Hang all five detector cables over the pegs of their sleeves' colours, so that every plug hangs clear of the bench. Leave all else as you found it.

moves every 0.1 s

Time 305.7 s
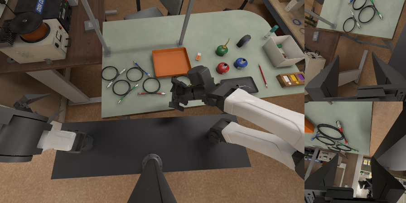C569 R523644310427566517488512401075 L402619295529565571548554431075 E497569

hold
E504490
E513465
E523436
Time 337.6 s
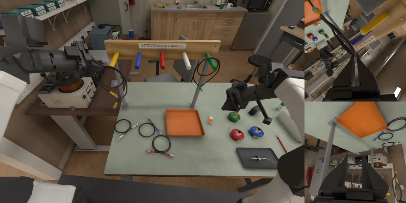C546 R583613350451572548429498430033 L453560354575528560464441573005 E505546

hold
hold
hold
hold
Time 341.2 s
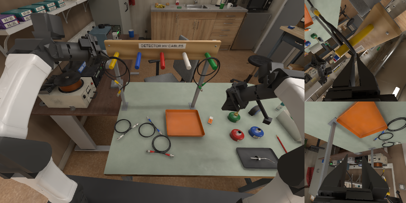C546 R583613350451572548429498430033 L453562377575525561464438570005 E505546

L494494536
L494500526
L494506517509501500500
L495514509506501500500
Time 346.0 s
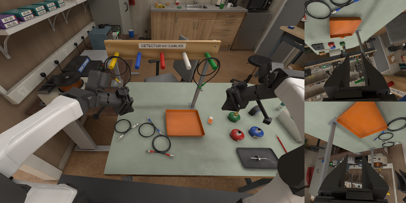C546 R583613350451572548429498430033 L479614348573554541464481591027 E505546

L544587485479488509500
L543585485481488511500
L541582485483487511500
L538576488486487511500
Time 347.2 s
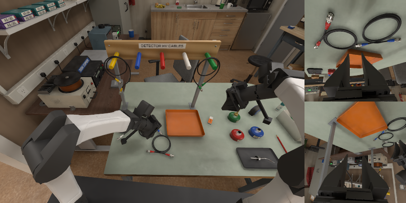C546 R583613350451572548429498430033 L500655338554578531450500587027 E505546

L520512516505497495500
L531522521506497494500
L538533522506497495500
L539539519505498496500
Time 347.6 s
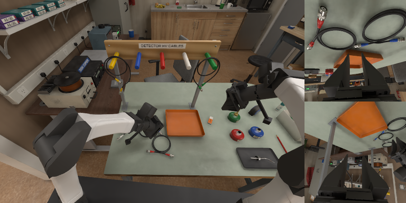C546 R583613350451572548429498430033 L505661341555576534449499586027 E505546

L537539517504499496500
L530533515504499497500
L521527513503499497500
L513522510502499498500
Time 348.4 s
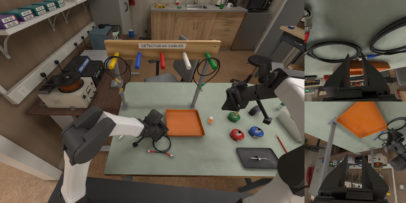C546 R583613350451572548429498430033 L512673344556575535449498586027 E505546

hold
hold
L499519499498499502473
hold
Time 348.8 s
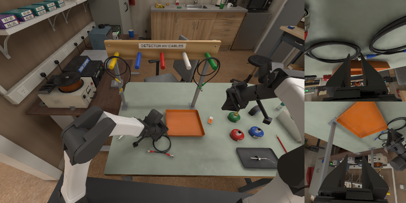C546 R583613351451572548429498430033 L512673345556574537448497585012 E505546

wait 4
L498519492
L499513490
L500505488498500503500
L502494485499501502500
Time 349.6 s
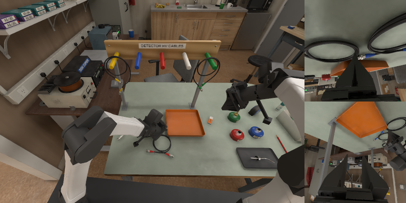C546 R583613350451572548429498430033 L512673346556574537448497585000 E505546

L504482483502501502500
L505466481504501501500
L505448482508501499500
L503430490512500498500
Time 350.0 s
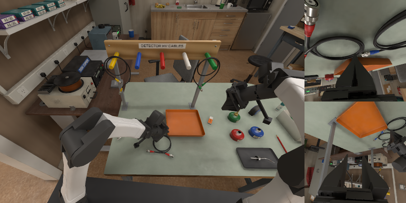C546 R583613350451572548429498430033 L514669342556574538450494586000 E505546

L500418498516500497500
L496414504518500497500
L491414508519500499500
L488414512520501499500
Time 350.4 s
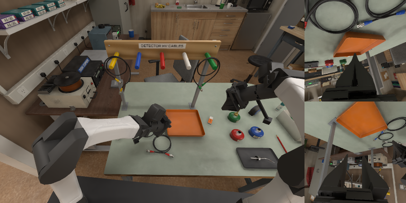C546 R583613350451572548429498430033 L515650342560565546449487585000 E505546

L487410515522501499500
L488405517524502498500
L488403518525502498500
L487403519525502498500
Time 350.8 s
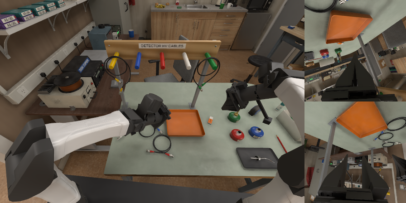C546 R583613350451572548429498430033 L513626346563553557449472582000 E505546

L487404519525502499500
L486403519524501499500
L485400518524501499500
L485398517524501499500
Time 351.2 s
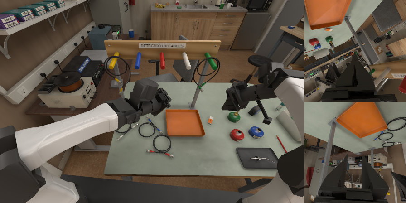C546 R583613350451572548429498430033 L512603350565539565450458576000 E505546

L485398515524501499500
L484404512524501499500
L484413509522501500500
L483424507520501500500
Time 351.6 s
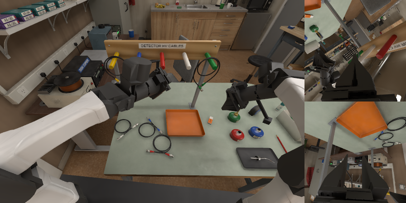C546 R583613350451572548429498430033 L510578354568523570449446567000 E505546

L484435505517500501500
L486445504514501501500
L489454503512501501500
L492466502
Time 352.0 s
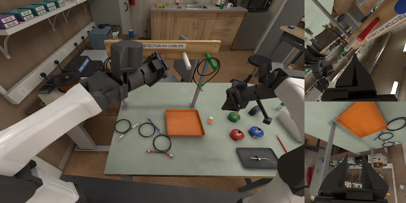C546 R583613350451572548429498430033 L507563356568512573448438559000 E505546

hold
L496489500
hold
L497500500500500502510
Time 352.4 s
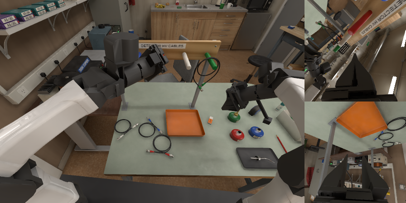C546 R583613350451572548429498430033 L506558356568509573448435556000 E505546

L497507498498499501507
L496517496495498501500
L496532493490496501506
L495550489485493501514
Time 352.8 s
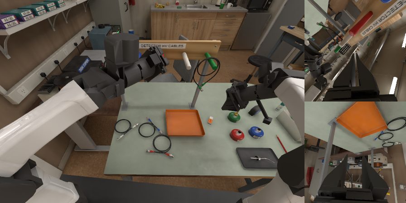C546 R583613350451572548429498430033 L506559356568510573449436557008 E505546

L493568485479490501500
L492579481476488500508
L492586477473487499500
L490590476471485498505
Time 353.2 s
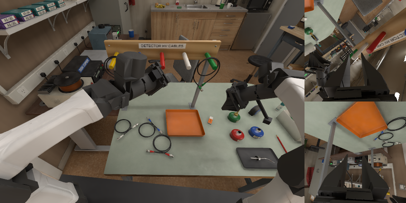C546 R583613350451572548429498430033 L506578353563525574447445564026 E505546

L490590476471484498500
L490589475470483497503
L491590473470483497500
L492592472470483497500
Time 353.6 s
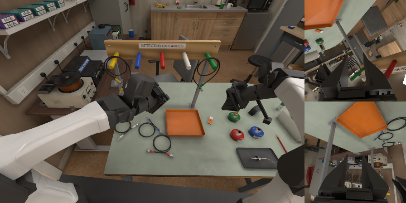C546 R583613350451572548429498430033 L505601347555542572439461569034 E505546

L493596472469483498500
L494601473468483499500
L495605474468484499500
L494606474468484499500
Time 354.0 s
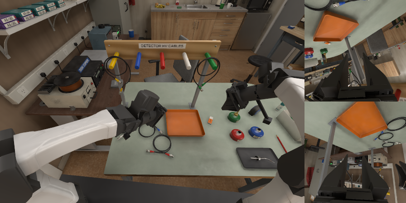C546 R583613350451572548429498430033 L503623341547559566430479568034 E505546

L494599475470485498500
L497586477473486497500
L500568482478488495500
L502551487483490494500
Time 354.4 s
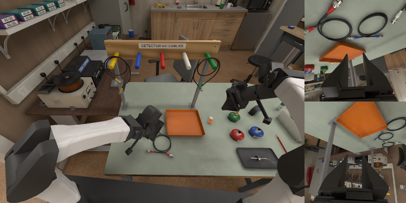C546 R583613350451572548429498430033 L500648335538575554423493563034 E505546

L502535492488492495500
hold
hold
hold
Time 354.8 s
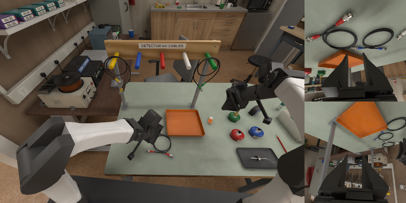C546 R583613350451572548429498430033 L500655333537579549420500559034 E505546

L508510509500500495500
L515514519502501494500
L521523530503502493500
L525532538504503494500
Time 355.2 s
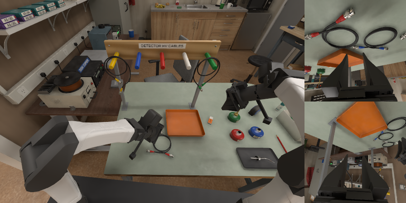C546 R583613351451572548429498430033 L502658335539577550419503559034 E505546

L524536540
L523534539504503495500
L518530532504502496500
L511526522503501497500
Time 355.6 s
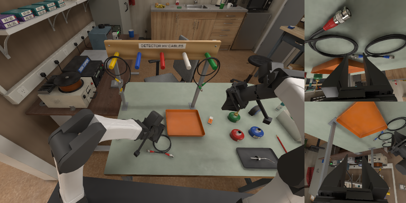C546 R583613350451572548429498430033 L506669342540577549420504560034 E505546

L506523513502501498500
L503520507500501499500
L502517504500501500500
L500515501499501501500
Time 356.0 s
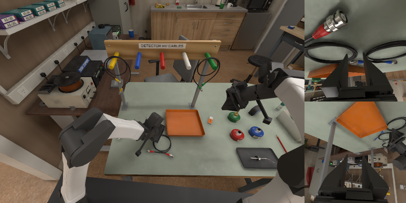C546 R583613351451572548429498430033 L507674344540577549420504560034 E505546

L499515501
L499515501
hold
hold
L499515501499501501466
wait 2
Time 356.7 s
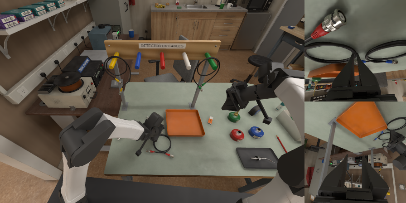C546 R583613351451572548429498430033 L507674344541577549420504560006 E505546

hold
L499512499
L502505497500501501500
L504495496502502501500
L507484495504503501500
L508469496507504501500
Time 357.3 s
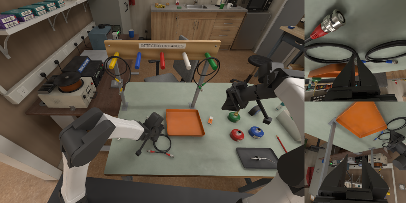C546 R583613351451572548429498430033 L507674344541577550420504560006 E505546

L509453495510505501500
L509435497515507501500
L508418501519508500500
L504409506522508500500
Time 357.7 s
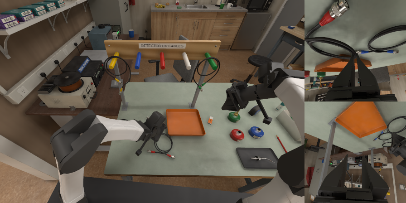C546 R583613351451572549429498430033 L510664342543573553423500564006 E505546

L498405509524509501500
L493404512525509503500
L490403515526509503500
L489401517527510503500
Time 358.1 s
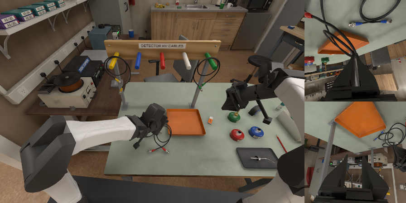C546 R583613351451572549429498430033 L510642344548562562427489568005 E505546

L490401519528510503500
L491401520528510504500
L492400521529511504500
L494397521529511504500
